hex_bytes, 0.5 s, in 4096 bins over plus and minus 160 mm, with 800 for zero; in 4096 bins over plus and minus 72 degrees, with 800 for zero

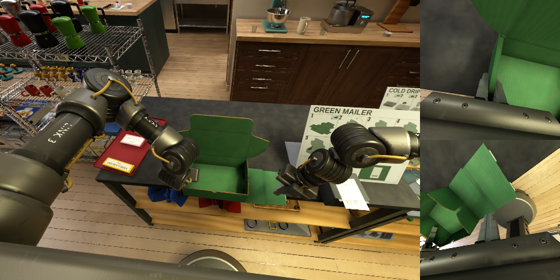R 238 568 242, -30 95 8, 80 30 -52, 0. L -89 616 340, 6 87 50, 99 0 -12, 9. Base. Camera 654, 0 77 64, 100 0 0

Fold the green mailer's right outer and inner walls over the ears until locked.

949B7C95E8A4794589FED800800800800800800FFF800800800
